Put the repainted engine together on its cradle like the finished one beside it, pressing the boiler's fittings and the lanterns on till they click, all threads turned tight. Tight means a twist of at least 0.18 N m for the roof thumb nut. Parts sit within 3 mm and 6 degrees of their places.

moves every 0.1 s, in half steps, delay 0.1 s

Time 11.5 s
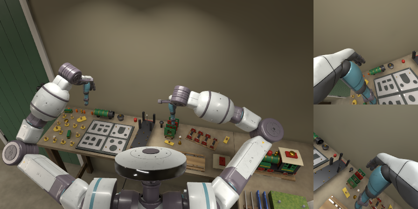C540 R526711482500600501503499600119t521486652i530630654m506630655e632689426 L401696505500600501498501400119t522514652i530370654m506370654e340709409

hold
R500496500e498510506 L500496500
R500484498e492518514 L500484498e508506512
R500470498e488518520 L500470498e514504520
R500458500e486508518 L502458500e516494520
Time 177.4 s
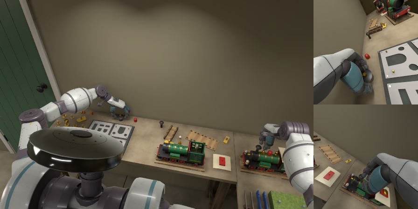C540 R640712428501600500520499598013t522541653i534575655m509574654e612662291 L435768538501600501401502487051t522478653i534406654m509406654e341699450

Lt500496500i500504500m500505500
Li500504500m500505500
Lt500502500i500504500m500501500
Lt500497500i499500500m500501500
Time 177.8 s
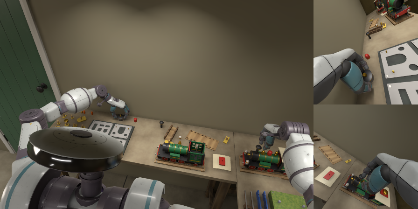C540 R640712428501600500520499598013t522541653i534575655m509574654e612662291 L435768538501600501401502487047t522477653i534410654m509410655e341699450

Lt501488498i499503499m500504498
Lt501479497i499506499m500508498
Lt501480496i499509498m500510497
Lt501480496i499511498m499511497
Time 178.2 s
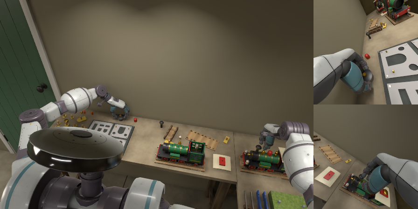C540 R640712428501600500520499598013t522541653i534575655m509574654e612662291 L435768538501600501401502487043t522473653i534410654m509410654e341699450

Lm499512497
hold
hold
L501478497501498497500e491484499
L502454495504498494500
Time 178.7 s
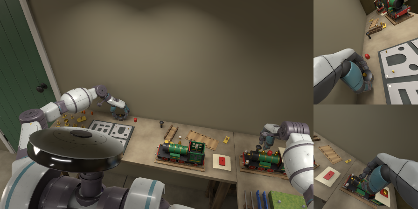C540 R640712428501600500520499598013t522541653i534575655m509574654e612662291 L435768538502600500401502487043t522474653i533411654m508411654e341698450

L509426479507492485500
L521416458508488476500
L536422431503484469500e426492457
L552444410495482463500e432502455
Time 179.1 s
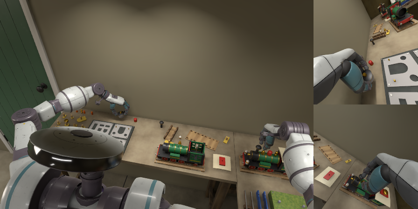C540 R640712428501600500520499598013t522541653i534575655m509574654e612662291 L439753532513599506403514481043t522474653i533411654m508411654e329695444

L562470398485480461500e441516456
L567486395477476457500t500480495e450526457
L567500394469474456500e460532462
L567504394463474454500e468532465
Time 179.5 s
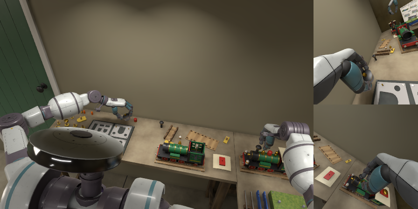C540 R640712428501600500520499598013t522541653i534575655m509574654e612662291 L453747511539592500414536464043t522474653i533411654m508411654e318698436

L567508394459474453500
L565508394455472455500
L560510403451472454500
L555508413448474453500
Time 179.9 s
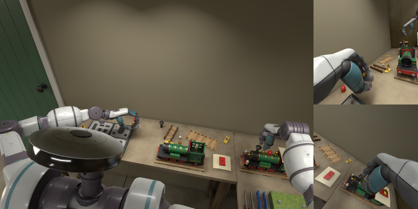C540 R640712428501600500520499598013t522541653i534575655m509574654e612662291 L467747489567573486437545437043t522474653i533411654m508411654e314703431

L553514418446476454500
L554512418446478454500
L557516412444480455500
L562520410443480457500
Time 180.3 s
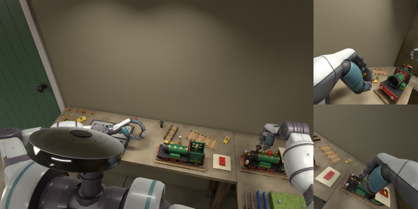C540 R640712428501600500520499598013t522541653i534575655m509574654e612662291 L478747472589540477463533413043t522474653i533411654m508411654e316718427

L574530423447482460500
L583536441452486463500
L576530463464490473500
L559514482479494484500
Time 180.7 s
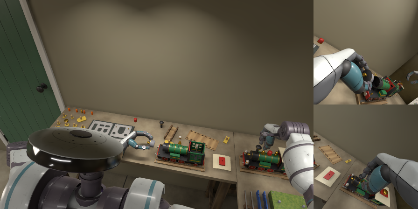C540 R640712428501600500520499598013t522541653i534575655m509574654e612662291 L494752458598506479479506403043t522474653i533411654m508411654e327740423

L536504493491496493500
L519504495496498495500
Lt499479496
L502500499500500500500
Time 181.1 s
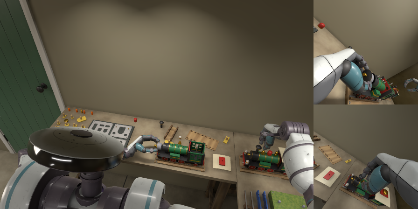C540 R640712428501600500520499598013t522541653i534575655m509574654e612662291 L501752457598499481481501402043t522474653i533411654m508411654e332745424

hold
L500500500
hold
hold
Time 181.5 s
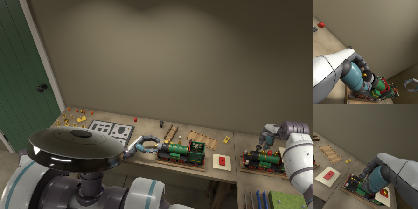C540 R640712428501600500520499598013t522541653i534575655m509574654e612662291 L501752457598500481481501402043t520474653i533411654m508411654e332744424

L501500502500502500500
L503500503500504500500t502479496
L505502502500504500500
L507502502
L506500500500502500500
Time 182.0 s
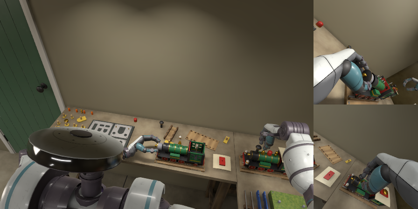C540 R640712428501600500520499598013t522541653i534575655m509574654e612662291 L501753457598500479479501402043t520474653i533411654m508411654e333744424

L508498499
L510498498
L512500498
L512500498
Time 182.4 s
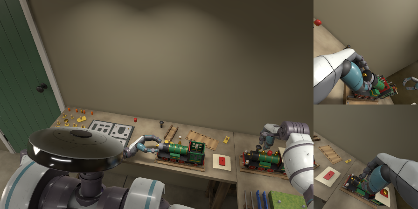C540 R640712428501600500520499598013t522541653i534575655m509574654e612662291 L503752457598500478478501402043t520474653i533411654m508411654e335745425

L509500496
L497500499
hold
hold
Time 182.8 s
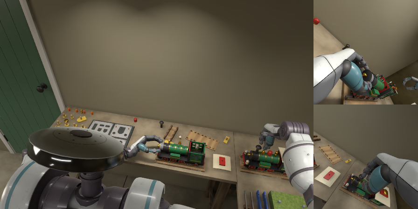C540 R640712428501600500520499598013t522541653i534575655m509574654e612662291 L504752456598500478478501402043t521474653i534411654m508411654e335745426

hold
hold
hold
hold
L503500501
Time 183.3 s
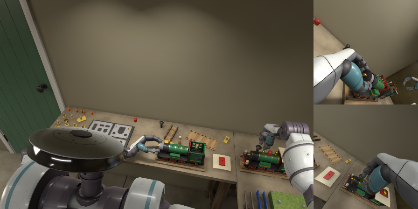C540 R640712428501600500520499598013t522541653i534575655m509574654e612662291 L504752456598500478478501402043t521474653i534411654m508411654e335745426

L504500500
L508500499
L510500498
L510500498
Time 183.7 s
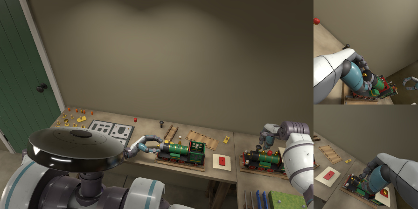C540 R640712428501600500520499598013t522541653i534575655m509574654e612662291 L505752456598500478478501402043t521474653i534411654m508411654e336745426

L510500498
L510500498
L512500498
L512500498
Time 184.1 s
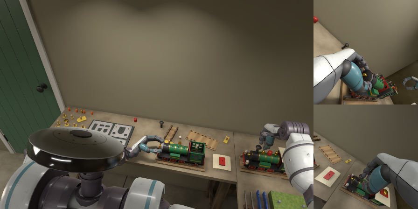C540 R640712428501600500520499598013t522541653i534575655m509574654e612662291 L507752456598500478478501402043t521474653i534411654m508411654e338745427

L512500498
L510500498
L508500499t502479495m500510497
hold
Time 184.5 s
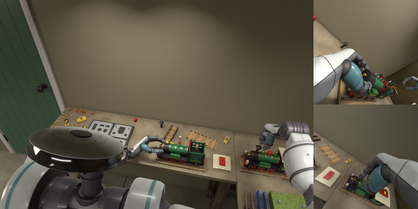C540 R640712428501600500520499598013t522541653i534575655m509574654e612662291 L509752456598500478478501402043t521474653i534411654m508412654e340745428

hold
hold
hold
hold
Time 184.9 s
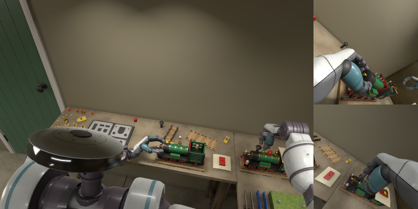C540 R640712428501600500520499598013t522541653i534575655m509574654e612662291 L509752456598500478478501402042t521474653i534411654m508411654e340745428

hold
hold
hold
hold
